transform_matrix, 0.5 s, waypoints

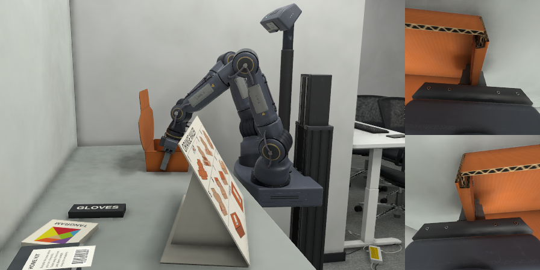R 472 -104 21, 32 -2 -95, 9 100 0, 10. L 494 140 24, 32 -3 -95, 8 100 0, 10. Base. Camera 453 1565 422, -8 -98 -19, -100 8 1
right matrix: -0.943 0.087 0.321 0.472 0.084 0.996 -0.023 -0.104 -0.321 0.005 -0.947 0.021; gripper: 0.010
left matrix: -0.944 0.082 0.319 0.494 0.078 0.997 -0.026 0.140 -0.320 0.000 -0.948 0.024; gripper: 0.010
base: 0.000 0.000 0.000

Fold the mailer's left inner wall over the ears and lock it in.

right matrix: -0.936 0.088 0.340 0.472 0.084 0.996 -0.027 -0.106 -0.341 0.003 -0.940 0.012; gripper: 0.009
left matrix: -0.937 0.092 0.337 0.495 0.085 0.996 -0.034 0.140 -0.339 -0.003 -0.941 0.027
base: 0.000 0.000 0.001
